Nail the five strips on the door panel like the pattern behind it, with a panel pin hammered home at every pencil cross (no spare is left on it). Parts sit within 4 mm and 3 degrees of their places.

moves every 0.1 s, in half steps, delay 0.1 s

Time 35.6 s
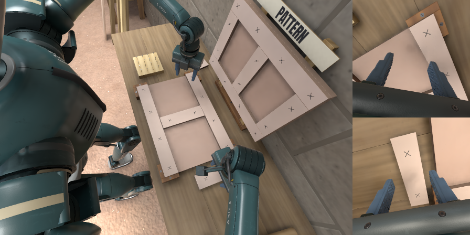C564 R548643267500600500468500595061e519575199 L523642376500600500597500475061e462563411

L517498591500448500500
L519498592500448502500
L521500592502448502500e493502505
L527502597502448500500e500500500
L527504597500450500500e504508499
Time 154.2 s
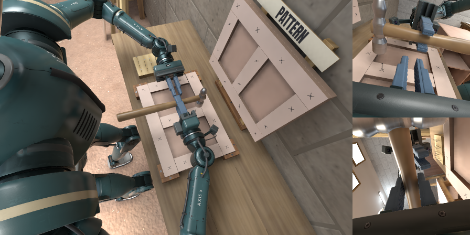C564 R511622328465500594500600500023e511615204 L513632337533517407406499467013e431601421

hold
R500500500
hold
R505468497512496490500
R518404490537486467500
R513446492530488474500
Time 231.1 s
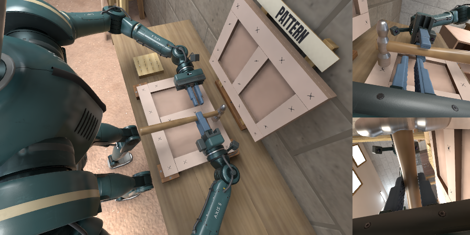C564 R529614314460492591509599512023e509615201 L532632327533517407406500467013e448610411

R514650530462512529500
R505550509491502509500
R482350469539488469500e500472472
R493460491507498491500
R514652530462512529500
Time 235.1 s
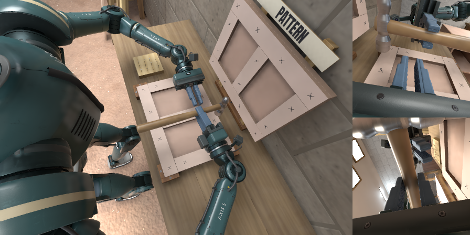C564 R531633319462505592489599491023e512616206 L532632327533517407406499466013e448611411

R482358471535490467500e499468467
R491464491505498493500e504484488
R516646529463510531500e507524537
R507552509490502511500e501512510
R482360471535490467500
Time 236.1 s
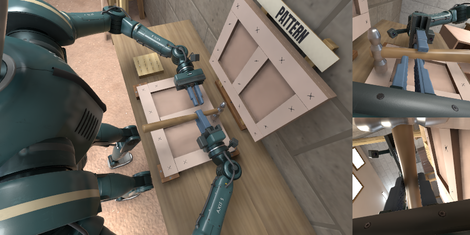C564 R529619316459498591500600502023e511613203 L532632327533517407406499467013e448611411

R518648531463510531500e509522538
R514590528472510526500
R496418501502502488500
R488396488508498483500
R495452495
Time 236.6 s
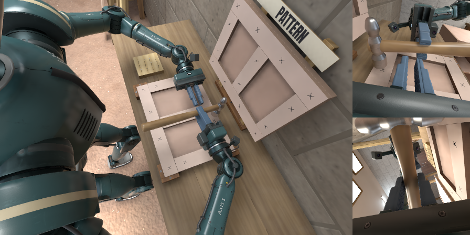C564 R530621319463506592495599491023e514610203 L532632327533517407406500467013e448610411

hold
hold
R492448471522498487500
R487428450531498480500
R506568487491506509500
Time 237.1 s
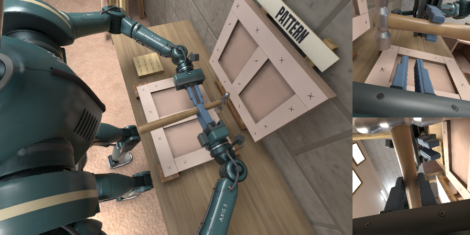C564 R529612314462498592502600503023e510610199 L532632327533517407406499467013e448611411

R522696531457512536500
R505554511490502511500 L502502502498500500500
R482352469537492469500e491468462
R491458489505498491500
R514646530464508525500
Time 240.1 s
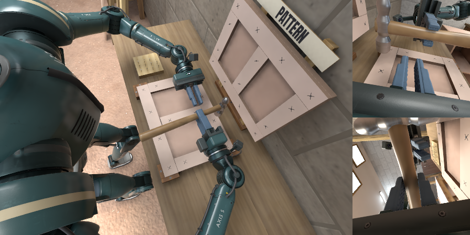C564 R531634317466508594488598487023e511614203 L532632327533517407406500467013e448611411

R494412499506502483500
R486390486513500482500
R495452495508498489500
R500494500
hold
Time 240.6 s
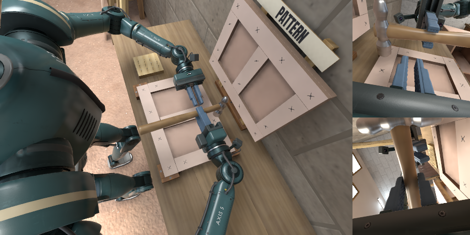C564 R530621317467508594496599490023e512609200 L532632327533517407406499467013e448611411

R497488495505500497500
R493448477521494491500
R491436464530492488500
R508574499492502515500
R521700535454510538500
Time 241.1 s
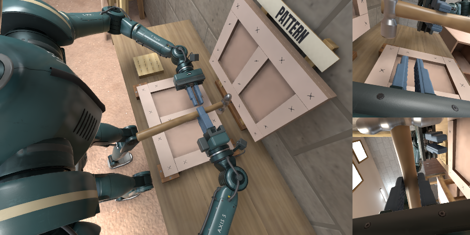C564 R530620313465502594496600496023e509611198 L532632327533517407406500467013e448611411

R505548511491500509500e507504511
R482350469537492469500
R493456489507498493500
R514650530464508527500
R505550511492502511500
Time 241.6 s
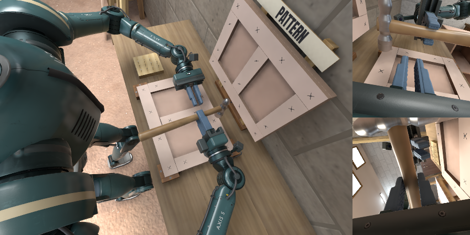C564 R531633316466509594487598486023e511613202 L532632327533517407406500467013e448611411

R482352469538492471500
R491456489505498491500
R516650531462508525500
R507546511493502509500e505506511
R482350469538492471500
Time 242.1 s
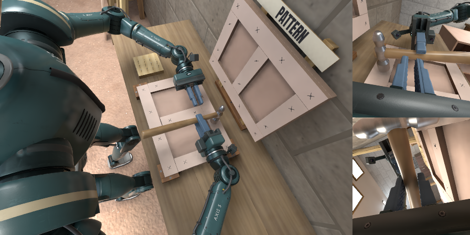C564 R531631316466506594489599490024e510614202 L533633328533517407406499466013e448611411

R491456489507498493500
R514648528464508525500
R507548511493502509500
R484348469539492469500
R491460489505498493500
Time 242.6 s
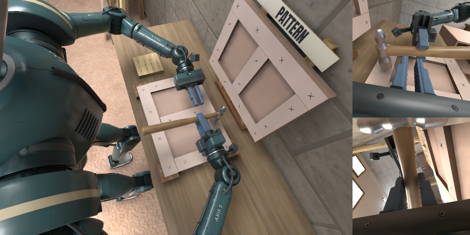C564 R530619313464500593497600499023e509611198 L532632327533517407406499467013e448611411

R514650530462508527500
R507548511492502511500e505508511
R484350469538492471500
R491460489507498493500
R514652530462508525500
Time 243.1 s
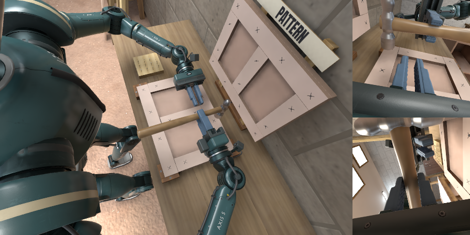C564 R530620313465503594496600496023e510610199 L531631327533516407406500467013e448611411

R507548511493502509500
R482350469538492471500
R492458487507498493500
R514648528464508525500e515518538
R507548511493502509500e505506511
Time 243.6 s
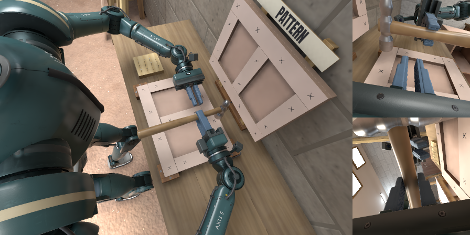C564 R531634316466508594487598486023e511613202 L532632327533517407406500466013e448611411

R484346469539492469500
R492454487507498491500
R516652532460508527500
R512596530469508516500
R490414499507502481500
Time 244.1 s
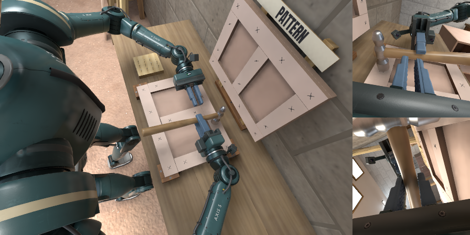C564 R532634318467510594488598485023e511613203 L532632328533517407406499466013e448611411

R482390483511500479500
R493450493
hold
hold
R485494494506498497500 L496496497494498513527
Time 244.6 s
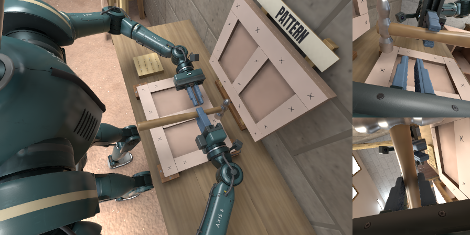C564 R530621316468509594497599489023e511608198 L532632327533517407406500467013e448611411

R469492488511498495500 L493492495488498529500
R456490480511498493500 L491488493482498542500e505482507
R449488477513496492500 L487484492476496553500
R456488482513496494500 L487484492476494559500
R465492487509496495500 L485484490473494563500
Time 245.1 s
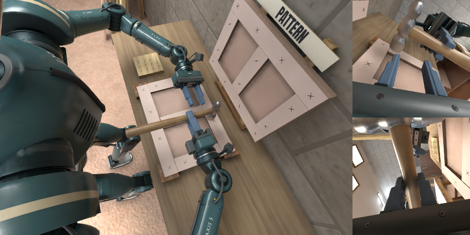C564 R519618311466501594501600499023e505610192 L529629326531513406416456467040e448607413

R481496493505498497500 L487482490473496563500
L487482490473496561500
L487482490473496561500
L487484490473494561500
L487484490473494561500e499484506
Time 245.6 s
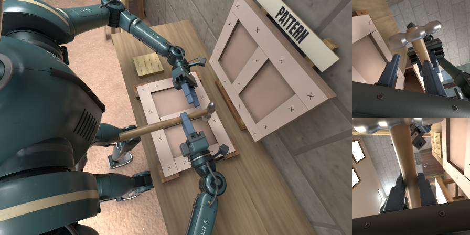C564 R517618310465500594502600501023e504610191 L526624323530506405457412481040e448604414

L490482488473494561500e501482506
R500498500 L495484479474496557500
L501488466479496550500
L509492451488498529500
L516496444495500509500
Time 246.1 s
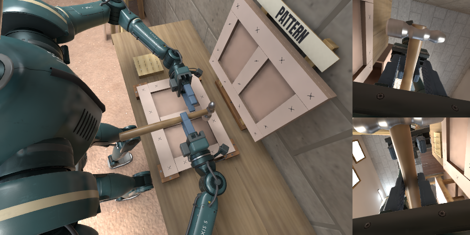C564 R517618310465500594502600501023e504610191 L526621314533501406503400500040e451602413

L515498452
L511500465500500500460
L506500483
hold
hold
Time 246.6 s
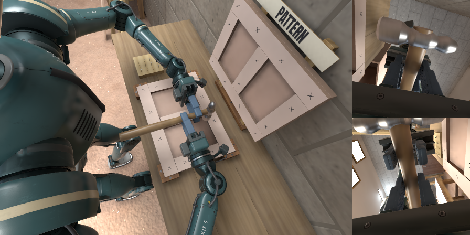C564 R517618310465500594502600501023e504610191 L529620307533501405503400500024e457604409

hold
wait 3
R500498500500500500511
hold
hold
hold
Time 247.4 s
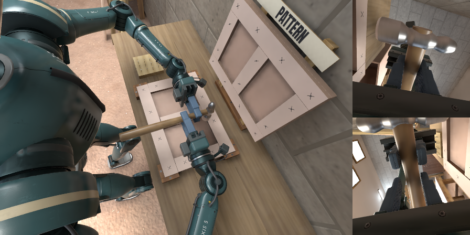C564 R517618310465500594502600501034e504610191 L529621308533501406503400500023e457604409

hold
hold
R501502504
R506502513499502504500
R509500519499504506500
R509500519
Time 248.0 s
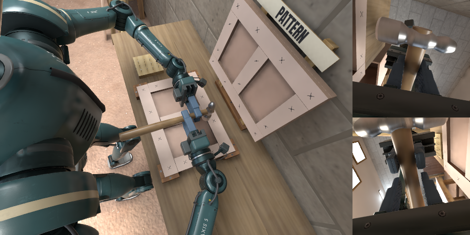C564 R518618313466499594500600501034e505611193 L529621308533501406503400500023e457604409

R506500515500502502500
hold
hold
hold
R500500500498500500466
hold
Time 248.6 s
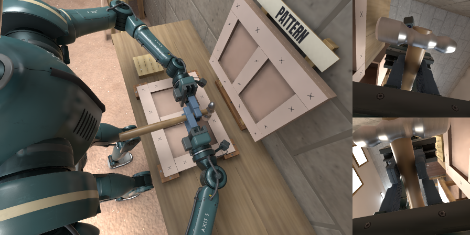C564 R519618314467500594499600500026e506611194 L529621308533501405503400500023e457604409

R500500500500500500500
hold
hold
hold
R498498500
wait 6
L500500500500500500516
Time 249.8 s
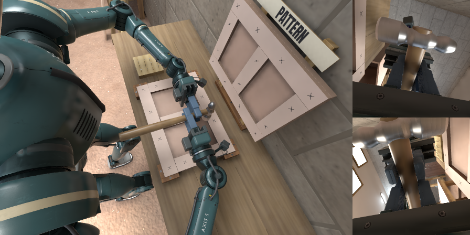C564 R519618314467500594499600500022e506611194 L528621307533501405503400500023e457604409

hold
hold
hold
hold
hold
L494500511
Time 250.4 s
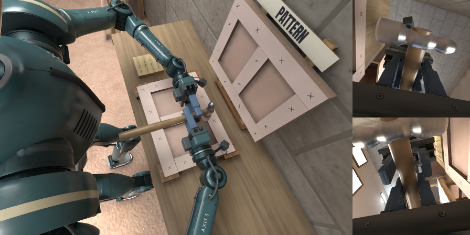C564 R519618314467500594498600500022e506611194 L529621308533501405503400500039e457604409

L487500533
L480500556503500496473
L471502577505502493500
L459504587510504483500
L451510588518508470500e436468537
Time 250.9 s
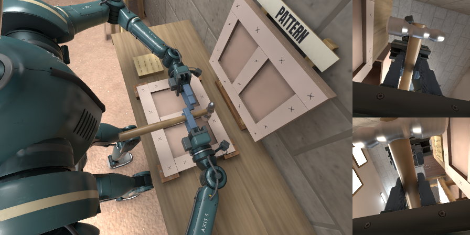C564 R519618314467500594498600500022e506611194 L522621324532503405497400496021e445600417

L447514588526512461500
L447514590528514458500
L447516590526514457500
L447516588526512457500
L447516588528512458500
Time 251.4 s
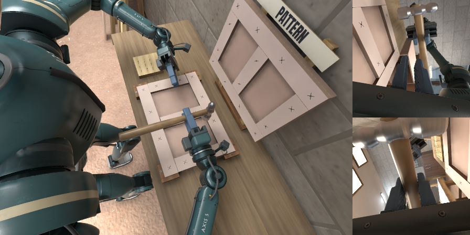C564 R519618314467500594498600500022e506611194 L507625348525515404459412475012e427593424

L447516590528512459500
L449516590526514459500
L451516590526514459500
L451514592528512458500
L449514590528512459500
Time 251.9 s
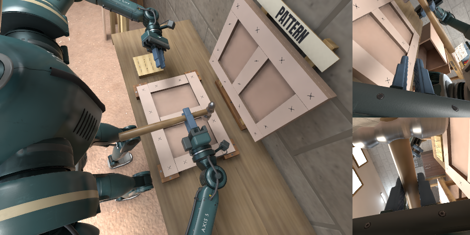C564 R519618314467500594498600500022e506611194 L492629375523533408424447462012e410587426

L449514590526512459500
L451516588526512459500
L451516588526512459500
L454514584526512461500
L461510573523512467500
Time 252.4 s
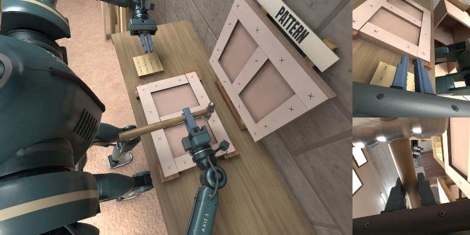C564 R519618314467500594499600500022e506611194 L480632396527544414409483463012e398581424

L470508556518508474500
L483506534510504483500
L494502513
hold
L500500500
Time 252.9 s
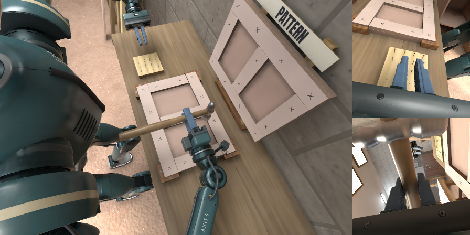C564 R519618314467500594499600500022e506611194 L475634404529548417406499466012e395579424

hold
R507500493 L501508506
R523504481 L503522519500502500500
R543510470500500500500 L504540527
R558514460 L505558525502500500500
R569516451500500500500 L503560519
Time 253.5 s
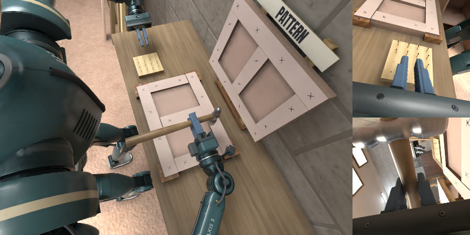C564 R529621307467500594498600500022e505611193 L476644410529548417406499467012e400583425

R574516446 L502550512
R574516446500500500500e511492508 L501532508e520508505
R569516451e514494512 L501514504
R558512460500500500500
R545510470
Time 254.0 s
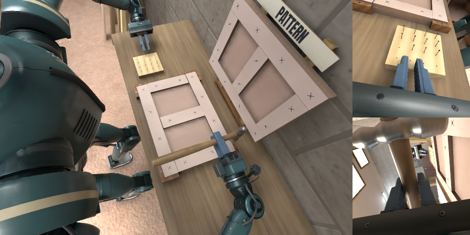C564 R546625295467500594497600499022e508610195 L477649411529548417406499467012e404586425

R527504482
R511500493
hold
L498500500
hold
L503502490
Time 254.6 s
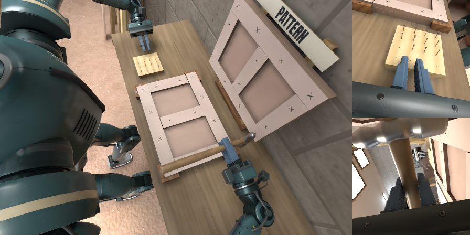C564 R550625292467500594497600499022e509610196 L476649411529548417406499467012e404585425

L508506473
L512510461
L512510459
L511510465
L510508473
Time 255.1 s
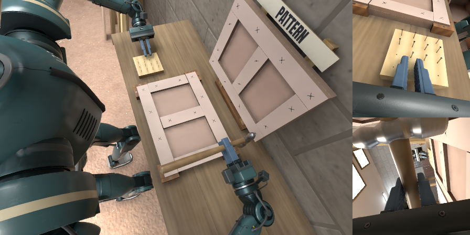C564 R550625292467500594497600499022e509610196 L479651403529548417406499467012e404586425

L506504485
hold
hold
L498500500500500500487
hold
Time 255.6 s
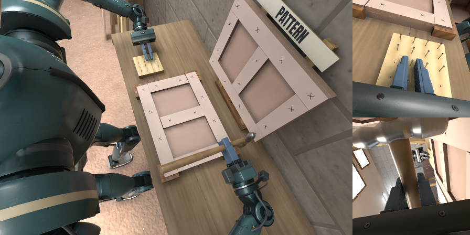C564 R550625292467500594497600499022e509610196 L480652400529548417406499467007e404586425

hold
hold
hold
hold
L500478500500500500507
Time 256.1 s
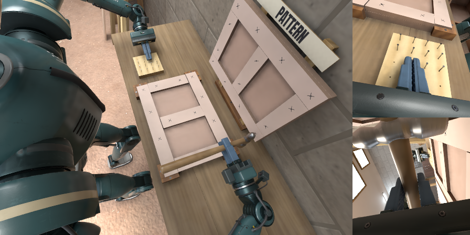C564 R550625292467500594497600499022e509610196 L480652400529548417406499467002e404586425

L501458496
L511450477
L525458455
L542476431
L550492414
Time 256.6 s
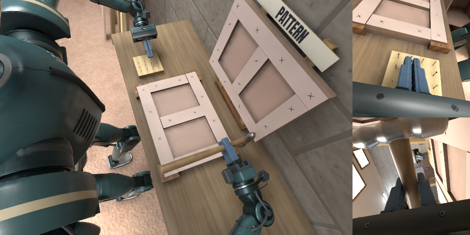C564 R550625292467500594497600499022e509610196 L485642391529549418406499467002e403584425

L554498407
L556498405
L556500407498500500500e556518502
L555500409
L556498407498500500500
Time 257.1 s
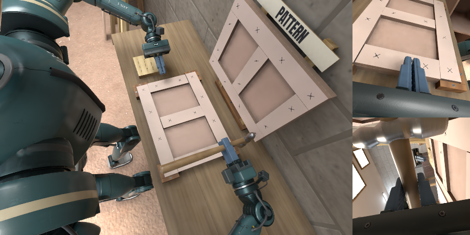C564 R549626292467500594497600499022e509610196 L501642366528548417406499467002e416590426

L556498407498500498500
L556500407496498497500
L556500407
L555500409498500500500e582512477
L557498409496500497500
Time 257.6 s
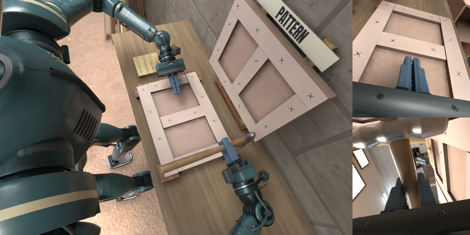C564 R550625292467500594497600499022e509610196 L516642341529546416406499467002e437596421

L557498407
L555500409
L556500407498500500500
L555500409496500499500
L555498409496498497500
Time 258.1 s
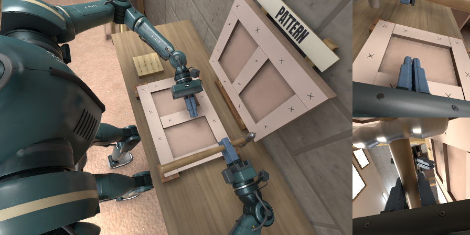C564 R550626292467500594497600499022e509610196 L532642316529543415405499467002e460600409

L556500407e574502434
L549504412498500498500e566500433
L542508417498500500500e556508431
L532516432
L521522450
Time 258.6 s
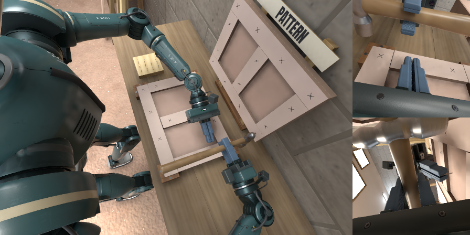C564 R550626292467500594497600499022e509610196 L544644293530541414406500467002e476602391

L510524475
L501524492
L500518500
L500510500
L498510502500500500507
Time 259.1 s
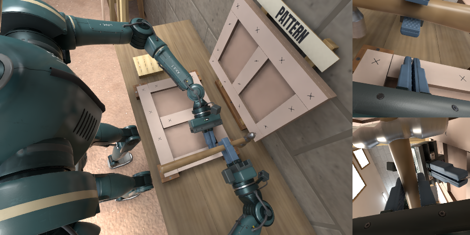C564 R549625292467500594497600499022e509610196 L546649289530541414406500467003e477606387

L498510502
hold
L500510500
L500512500
L498512502
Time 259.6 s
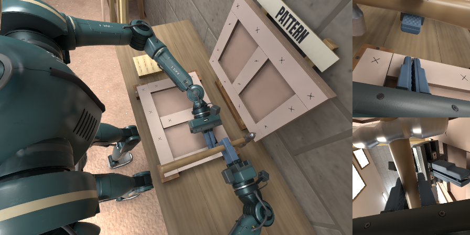C564 R549625292467500594497600499022e509610196 L546650289530540414406500467002e477607386

L498508502
hold
L498504500502500502500
L498504500502500502507
hold
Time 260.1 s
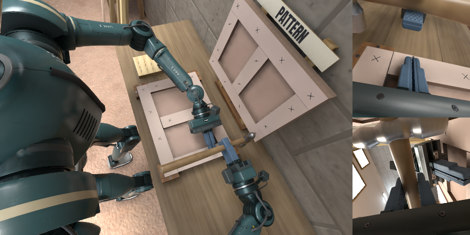C564 R549625292467500594497600499022e509610196 L546650289531541414406500466001e477607386

R494492497503498496500 L498504500502500500490
R461452490510494485500 L498504500506500503500
R426408483520490473500 L498504498510502503500
R408386479525488465500
R408418479516490470500
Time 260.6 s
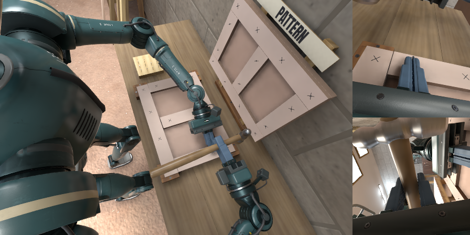C564 R536610289461495592514598512022e503605187 L546650289530545416406500467001e479604386

R434576483479506507500
R462700485450518537500e471504480
R495548493491502509500e496500497
R515350506539484469500e519486509
R504460503508496489500
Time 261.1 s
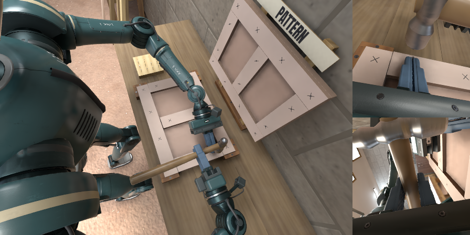C564 R529610287460498592517598510022e499601183 L546650289530544415406500467001e479604386

R485650492464514527500
R497544494493504509500
R514354504536486471500
R504462501506496489500
R485654492464514527500
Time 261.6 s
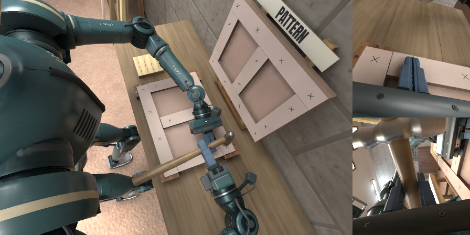C564 R529615287461502592515599505022e499602183 L546650289530544415406500467001e479604386

R495548493494504511500e494504497
R513352506538486471500e518482504
R504462503506496489500e504490499
R485652492462514527500e486516496
R495544493492504511500e492506497
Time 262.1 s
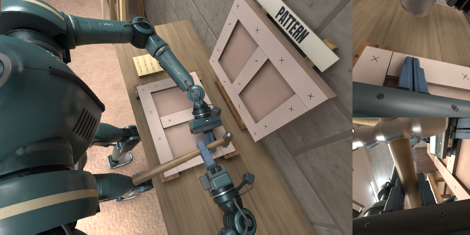C564 R527632286465507593504600494023e498603182 L546650289530544415406500467001e479604386

R513352506538486471500e515486506
R505452505510496487500
R487646494464514529500
R488578484479514535500
R510404489516504512500
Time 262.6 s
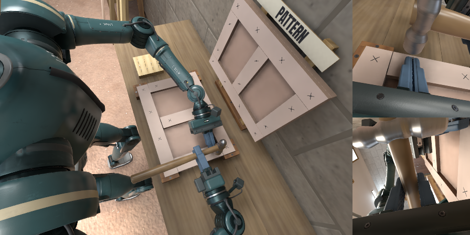C564 R528625285467503594499600497023e497603182 L546650289529545415406500467001e479604386

R561410513518498503500
R612508536504498503500
R625560546495500503500
R576540531496502501500
R525514512 L500504502
